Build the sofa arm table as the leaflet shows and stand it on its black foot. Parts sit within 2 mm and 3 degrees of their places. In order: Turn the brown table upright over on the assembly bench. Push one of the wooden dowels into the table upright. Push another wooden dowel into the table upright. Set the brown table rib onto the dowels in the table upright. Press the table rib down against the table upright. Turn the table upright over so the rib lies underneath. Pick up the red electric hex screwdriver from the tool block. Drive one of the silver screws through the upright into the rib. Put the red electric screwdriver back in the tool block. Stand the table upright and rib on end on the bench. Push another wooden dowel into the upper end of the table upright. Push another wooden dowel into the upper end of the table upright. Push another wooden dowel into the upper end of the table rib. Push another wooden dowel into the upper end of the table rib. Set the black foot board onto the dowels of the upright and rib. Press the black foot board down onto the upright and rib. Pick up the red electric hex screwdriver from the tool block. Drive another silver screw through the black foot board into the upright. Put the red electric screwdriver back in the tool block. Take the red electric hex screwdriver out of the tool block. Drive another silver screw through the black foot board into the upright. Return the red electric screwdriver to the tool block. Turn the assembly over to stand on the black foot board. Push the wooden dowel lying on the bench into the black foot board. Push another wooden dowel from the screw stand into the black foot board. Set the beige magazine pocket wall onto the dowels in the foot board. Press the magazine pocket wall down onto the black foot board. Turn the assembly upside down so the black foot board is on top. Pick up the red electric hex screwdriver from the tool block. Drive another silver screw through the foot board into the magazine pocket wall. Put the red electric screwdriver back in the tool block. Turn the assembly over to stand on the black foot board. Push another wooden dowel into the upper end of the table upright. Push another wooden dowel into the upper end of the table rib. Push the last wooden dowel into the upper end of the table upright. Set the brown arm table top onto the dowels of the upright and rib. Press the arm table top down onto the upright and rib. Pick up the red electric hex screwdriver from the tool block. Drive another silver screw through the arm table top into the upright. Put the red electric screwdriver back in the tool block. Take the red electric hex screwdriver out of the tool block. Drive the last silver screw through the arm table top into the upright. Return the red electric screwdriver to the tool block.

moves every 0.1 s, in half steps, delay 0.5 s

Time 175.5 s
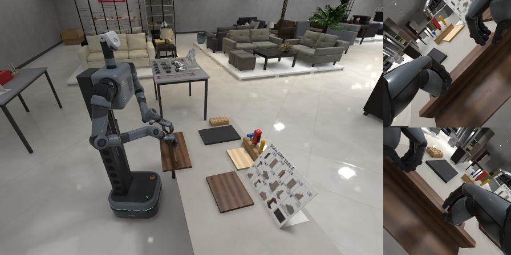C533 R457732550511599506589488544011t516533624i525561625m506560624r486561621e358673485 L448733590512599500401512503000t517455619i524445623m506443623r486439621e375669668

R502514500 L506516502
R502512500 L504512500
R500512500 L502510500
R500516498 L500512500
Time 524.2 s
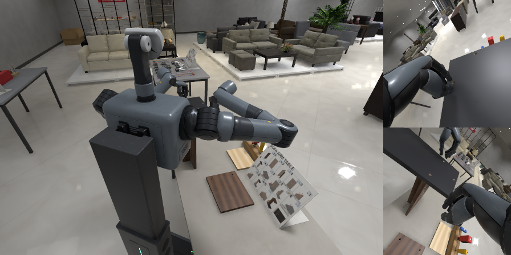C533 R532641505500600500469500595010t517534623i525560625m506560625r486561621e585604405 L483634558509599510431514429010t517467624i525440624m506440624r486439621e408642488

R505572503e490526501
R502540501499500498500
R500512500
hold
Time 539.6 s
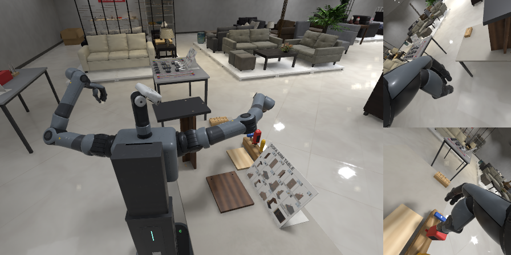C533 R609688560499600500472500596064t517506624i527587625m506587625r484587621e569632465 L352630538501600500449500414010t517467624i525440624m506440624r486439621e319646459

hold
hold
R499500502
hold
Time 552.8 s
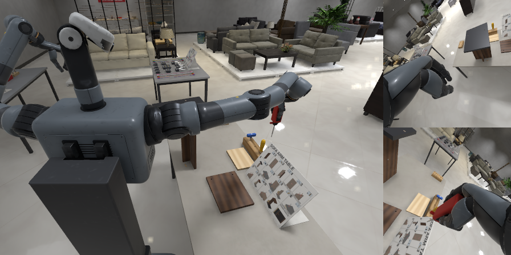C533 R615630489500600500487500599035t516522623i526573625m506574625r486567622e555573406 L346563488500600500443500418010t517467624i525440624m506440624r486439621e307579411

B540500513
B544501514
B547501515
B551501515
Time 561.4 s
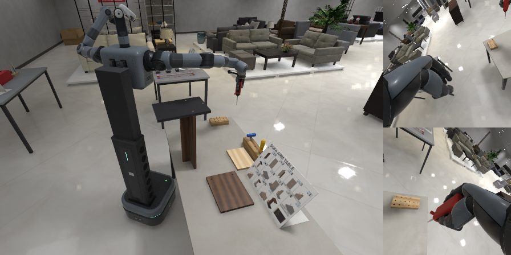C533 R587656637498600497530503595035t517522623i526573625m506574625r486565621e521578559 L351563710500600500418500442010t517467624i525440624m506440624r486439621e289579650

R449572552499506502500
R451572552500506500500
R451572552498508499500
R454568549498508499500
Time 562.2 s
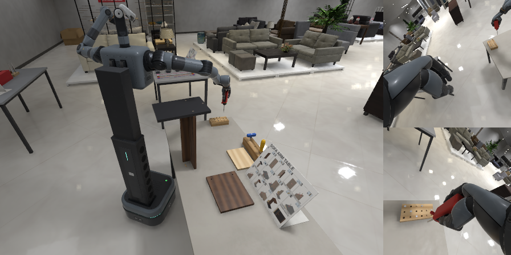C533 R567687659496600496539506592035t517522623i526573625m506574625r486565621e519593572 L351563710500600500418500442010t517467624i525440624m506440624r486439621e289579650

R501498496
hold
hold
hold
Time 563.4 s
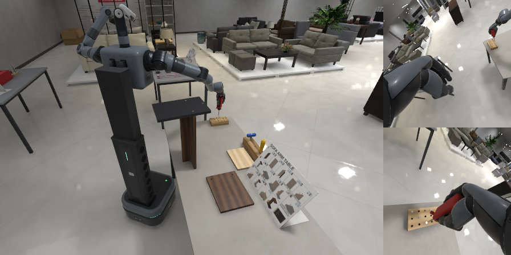C533 R558703668496600495543506590035t517522623i526573625m506574625r486565621e514605582 L351563710500600500418500442010t517467624i525440624m506440624r486439621e289579650

R500504500
Rt505546479m500480492r499497500
hold
R498496499
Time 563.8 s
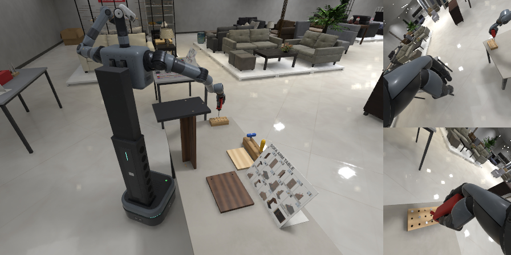C533 R558705667496600498543503590035t517522623i526573625m506574625r486565621e513607581 L351563710500600500418500442010t517467624i525440624m506440624r486439621e289579650

Rr499500500
hold
R500502500
R500506500r499496499
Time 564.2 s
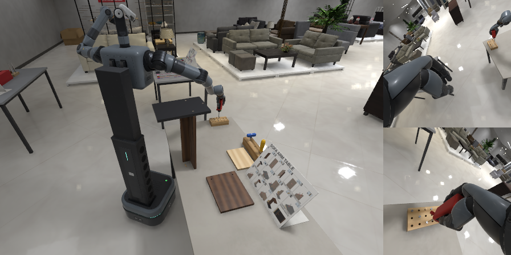C533 R559707666497600499543502590035t517522623i526573625m506574625r486565621e513608581 L351563710500600500418500442010t517467624i525440624m506440624r486439621e289579650

R500508500
R500508500
R500506500
R500504500
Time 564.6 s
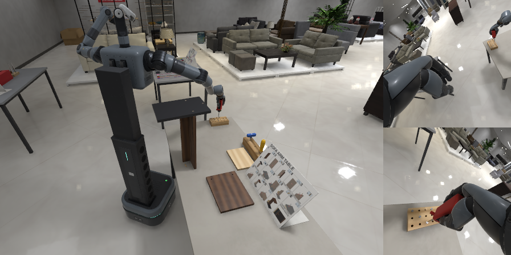C533 R558707666497600499544502590035t515522623i526573625m506574625r486567622e512608581 L351563710500600500418500442010t517467624i525440624m506440624r486439621e289579650

R500504500t508546479r499496499
R500504500
hold
hold
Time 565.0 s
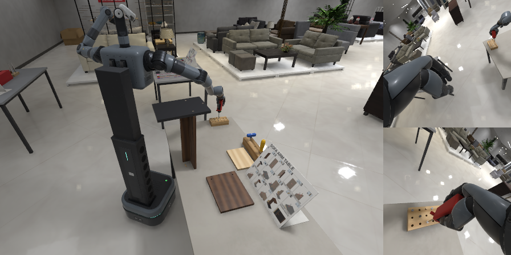C533 R558709666497600499543502590035t515522623i526573625m506574625r486567621e512610582 L351563710500600500418500442010t517467624i525440624m506440624r486439621e289579650

hold
hold
hold
R501494498
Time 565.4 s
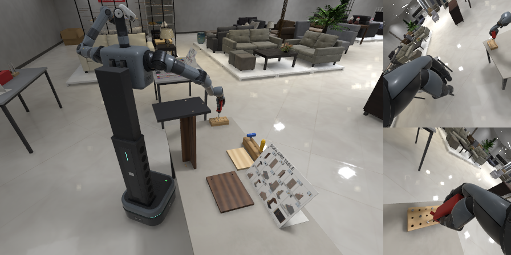C533 R559710667497600500543502590035t515522623i526573625m506574625r486566621e511610583 L351563709500600500418500442010t517467624i525440624m506440624r486439621e289579650

R500484500
R501476503t509546479r499497499
R500476500
R499476497
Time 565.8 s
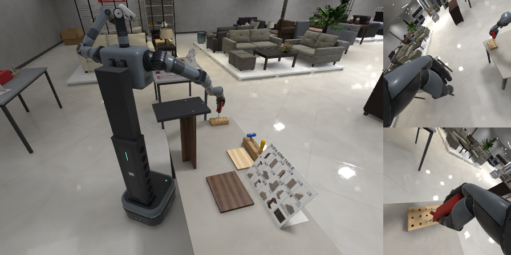C533 R559710667497600500543502590035t515522623i526573625m506574625r486566621e511610583 L351563709500600500418500442010t517467624i525440624m506440624r486439621e289579650

R498476499t507546479r499497500
R500484500
Rr499498500
Rr498502500
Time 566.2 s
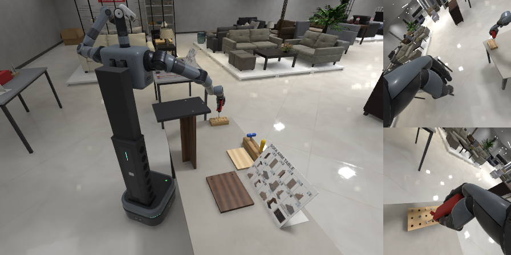C533 R559708667497600499543502590035t517522623i526573625m506574625r486566621e513608581 L351563710500600500418500442010t517467624i525440624m506440624r486439621e289579650

Rr498503500
Rr499501500
R498500499r499495499
R498506499e499500508
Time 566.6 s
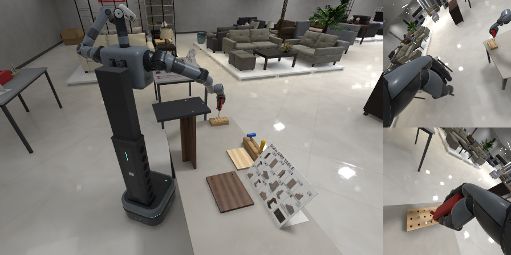C533 R559704666497600499544502590035t517522623i526573625m506574625r486565621e514607579 L351563710500600500418500442010t517467624i525440624m506440624r486439621e289579650

R500510500e498502510
R502510501r499500500e497506509
R500508500r499501500e495506507
R501508498r499500500e495506507
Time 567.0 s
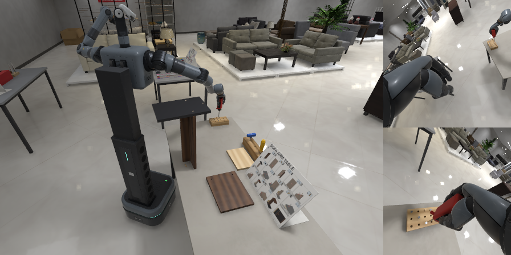C533 R559704667497600499543502590035t517522623i526573625m506574625r486567621e514607579 L351563710500600500418500442010t517467624i525440624m506440624r486439621e289579650

R501508498r499497499e495506507
R500508500r499496499e495506509
R500506500e495506507
R498506499t506546479r499497500e499504504
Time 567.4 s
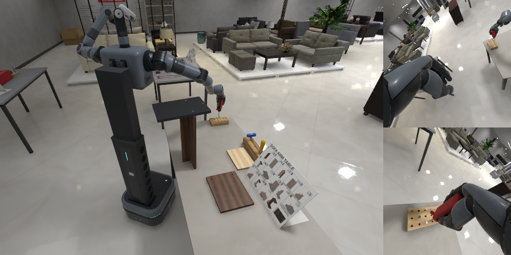C533 R559707667497600499543502590035t517522623i526573625m506574624r486565621e513608581 L351563710500600500418500442010t517467624i525440624m506440624r486439621e289579651

R498506499r499498500
R500506500r499499500
Rr499501500
Rr499501500
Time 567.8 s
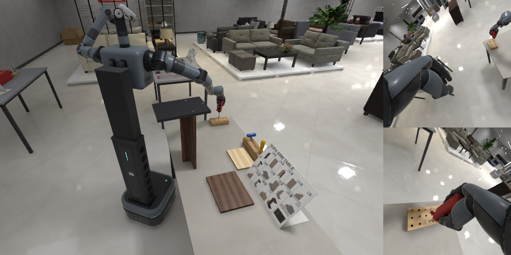C533 R559709667497600499543502590035t517522623i526573625m506574624r486565621e511609583 L351563710500600500418500442010t517467624i525440624m506440624r486439621e289579650

Rr499498500
Rr499496499
hold
Rr499499500
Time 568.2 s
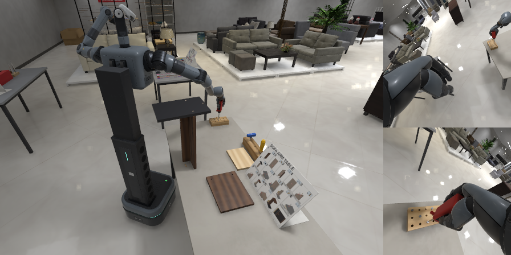C533 R559710667497600500543502590035t517522623i526573625m506574624r486566621e511610584 L351563710500600500418500442010t517467624i525440624m506440624r486439621e289579650

R501502498r499499500
R500492500r499499500
R500480500r499499500
R500474500r499499500
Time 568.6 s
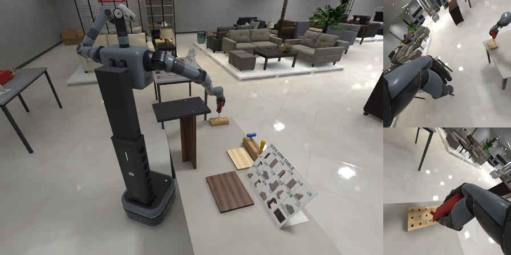C533 R559710667497600500543502590035t516522623i526573625m506574625r486566621e511610584 L351563709500600500418500442010t517467624i525440624m506440624r486439621e289579650

R500474500r499499500
R498474499r499499500
R498478499r499499500
R500486500r499499500
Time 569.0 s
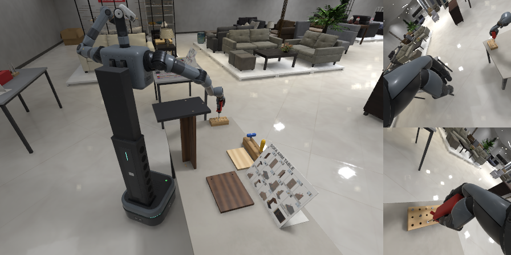C533 R559711666497600499543502590035t516522623i526573625m506574625r486566621e511610583 L351563710500600500418500442010t517467624i525440624m506440624r486439621e289579650

Rr499499500
Rr499499500
R500496500r499499500
R500492500r499499500
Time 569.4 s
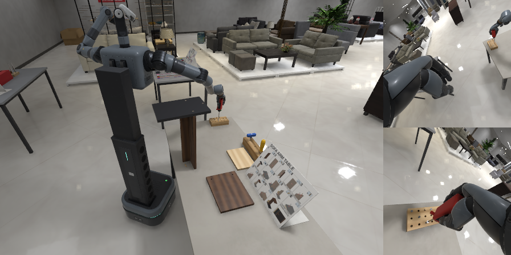C533 R559705666497600499544502590035t516522623i526573625m506574625r486566621e514606580 L351563710500600500418500442010t517467624i525440624m506440624r486439621e289579650

R500482500r499500500
R500470500r499500500
R499466497r499500500
R499466497r499498500
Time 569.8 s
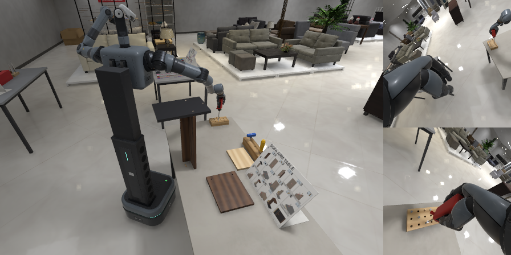C533 R559704667497600499544502590035t516522623i526573625m506574625r486566621e514606580 L351563710500600500418500442010t517467624i525440624m506440624r486439621e289579650

R498466499r499498499
R500468500r499499500
R498480499t508546480r498500500
Rt508546479r499498499
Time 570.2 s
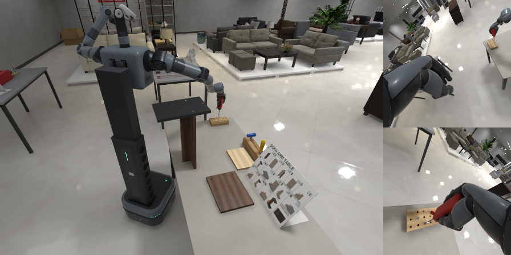C533 R559700667497600499544502590035t516522623i526573625m506574625r486566621e516603577 L351563710500600500418500442010t517467624i525440624m506440624r486439621e289579650

Rr499498499
Rr499498499
Rm500481493r499496499
Rr499496499 B499500495
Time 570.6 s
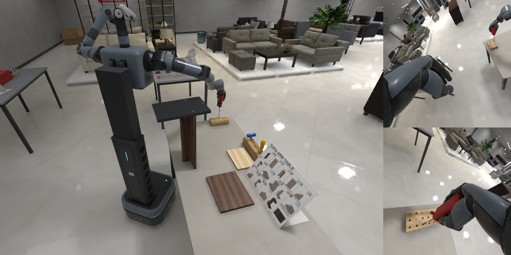C533 R559694666497600499544502590035t516522623i526573625m506574625r486566621e517600575 L351563710500600500418500442010t517467624i525440624m506440624r486439621e289579650

Rr499497500 B498500486
Rr499498500 B496500475
R501498496r499500500 L503498497 B495500466
R504498495r498501500 B494500458
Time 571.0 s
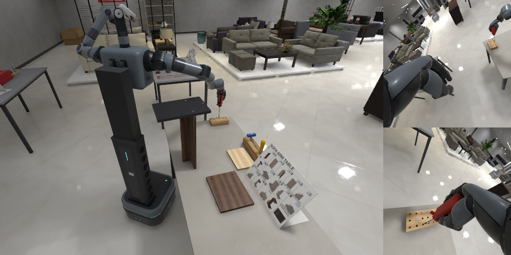C533 R559694666497600499544502590035t517522623i526573625m506574624r486565621e517600575 L351563710500600500418500442010t517467624i525440624m506440624r486439621e289579650

R504498495t506546479r498501500 B492500450
Rr499498500 B491500443
R499496496r499496499 B490501437
Rr499496499 L498498498 B489501432
